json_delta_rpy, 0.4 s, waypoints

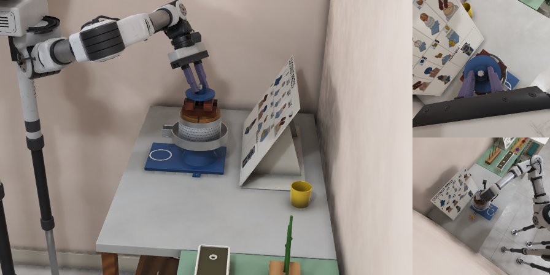R 693 68 249, 40 -30 -86, -60 -80 0, 29. Base. Camera 945 -1577 961, -12 88 -47, 99 15 2

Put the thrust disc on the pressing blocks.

{"arm": {"position": {"x": -0.4, "y": -0.3, "z": -6.3}, "rotation": {"roll": 0.0, "pitch": -0.1, "yaw": 0.0}, "grip": 0.00}, "base": {"forward": 0.1, "left": 0.0, "turn_left": 0.0}}
